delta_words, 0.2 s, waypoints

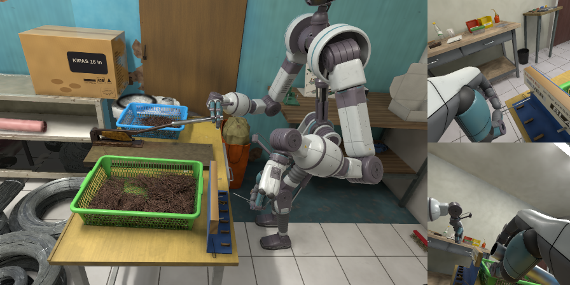R 66 614 1190, 8 49 -87, -21 -84 -50, 30, tips 20 31 154, 30 80 154, 6 81 154. L 188 661 677, -31 95 1, 6 1 100, 0, tips 24 -44 133, 28 -68 135, 9 -54 81. Base. Camera 816, 4 53 85, 100 -8 0

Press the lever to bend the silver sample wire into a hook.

R left 7 up 31 tipaway 1 tipright 3 close 17t501508499i500500500m500500500 L left 26 up 46 away 21 tipaway 3 cw 7 tipleft 3 open 1t501498499i501502499m500500500 B500500500
